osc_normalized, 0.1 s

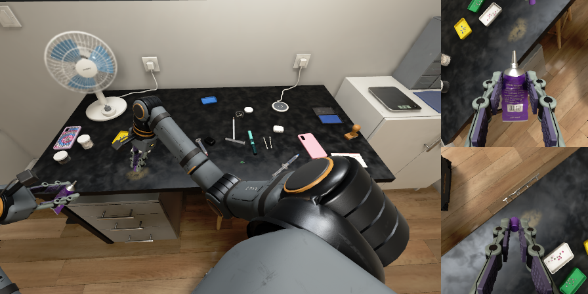R 593 -166 874, 16 38 -91, 97 10 22, 11. L 621 33 913, 23 -64 -73, -95 0 -31, 34. Camera 108 -59 1415, 45 -50 -74, -74 -67 0

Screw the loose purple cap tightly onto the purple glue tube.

[0.013, 0.080, 0.068, 0.041, -0.145, 0.211, 0.83, 0.000, 0.000, 0.000, 0.000, 0.000, 0.000, 0.44]
